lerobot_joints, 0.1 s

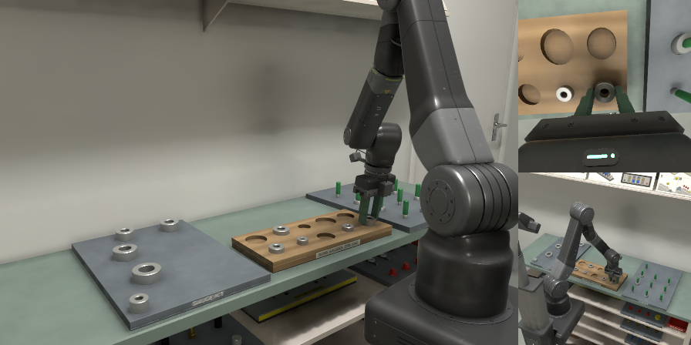R joints 26 37 107 6 28 -26, 406 -230 47, 14 -1 -99, -9 -100 0, 39. Torso joints 501. Base. Camera -213 694 420, 74 -64 -23, -65 -76 0
{"j1.pos": 26.2, "j2.pos": 37.0, "j3.pos": 107.4, "j4.pos": 6.2, "j5.pos": 28.2, "j6.pos": -26.1, "grip.pos": 35, "t1.pos": 501.1, "forward.pos": 0.0, "left.pos": 0.0, "turn_left.pos": 0.0}

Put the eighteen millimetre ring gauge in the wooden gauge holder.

{"j1.pos": 26.1, "j2.pos": 37.8, "j3.pos": 107.5, "j4.pos": 6.4, "j5.pos": 27.3, "j6.pos": -26.3, "grip.pos": 23, "t1.pos": 501.2, "forward.pos": 0.0, "left.pos": 0.0, "turn_left.pos": 0.0}
